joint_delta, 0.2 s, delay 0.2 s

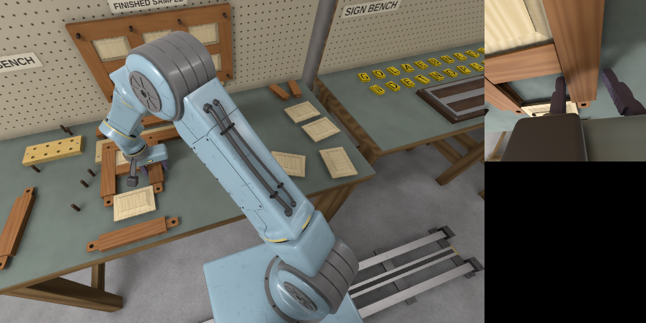R joints -31 43 6 98 -19 46 28, 498 316 21, -1 0 -100, 1 -100 0, 51. Torso joints 506. Base. Camera 10 162 635, 56 -19 -81, -31 -95 0

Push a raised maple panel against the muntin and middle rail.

R469455501521500528519500 B500500500
